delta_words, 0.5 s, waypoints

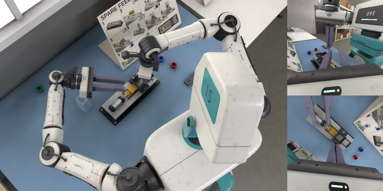R 52 1052 507, 0 100 0, 20 0 98, 4. L -47 1031 471, 98 17 1, 5 -25 -97, 30. Base. Camera 1197, 4 92 38, 100 -4 0

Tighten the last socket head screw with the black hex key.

R right 1 down 6 close 4 L right 0 tipaway 0 B500500500
